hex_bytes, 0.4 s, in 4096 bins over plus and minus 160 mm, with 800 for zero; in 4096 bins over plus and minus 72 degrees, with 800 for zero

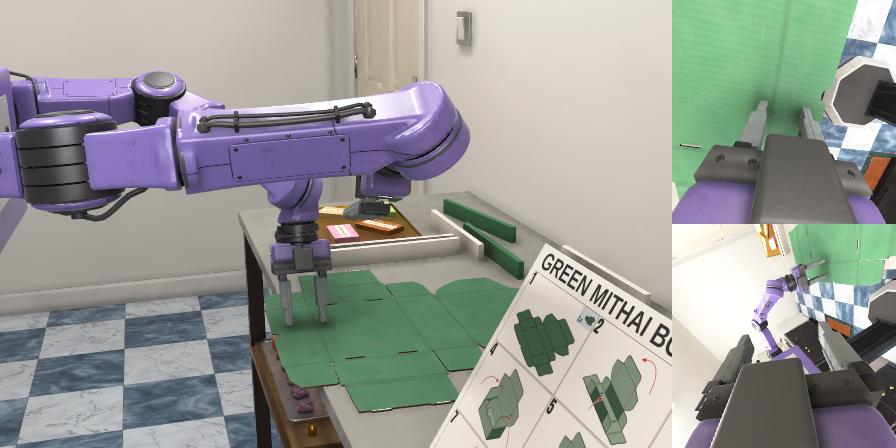R 22 211 971, -26 37 89, -8 91 -40, 94. L -65 521 1279, 5 97 -24, -98 1 -18, 46. Base. Camera 539, -1 27 96, 100 3 0

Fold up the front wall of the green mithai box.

80080080080080080000080488D7F38047F680181C800800800
